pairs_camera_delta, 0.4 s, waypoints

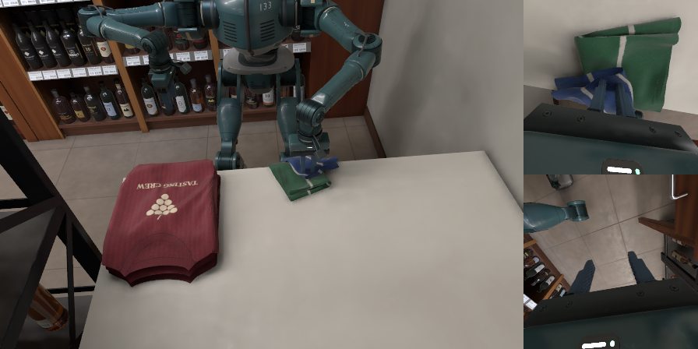R -304 -249 1299, 5 67 74, -5 74 -67, 60. L 140 -20 1176, 6 68 73, -100 6 2, 18. Base. Camera 1678, -6 -68 -73

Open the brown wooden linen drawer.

R: position x=+1 y=+14 z=+14 | L: position x=+0 y=+1 z=+1 | base forward=+0 left=+0 turn_left=+0.0
